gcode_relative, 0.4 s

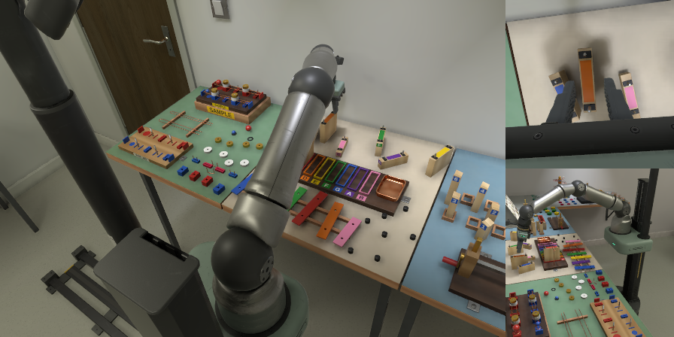R 773 152 126, 27 -1 -96, -5 -100 0, 34. Base. Camera -235 -284 810, 59 48 -65, 55 -83 -12

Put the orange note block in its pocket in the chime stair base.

G91 G1 X0.0 Y0.3 Z-2.5
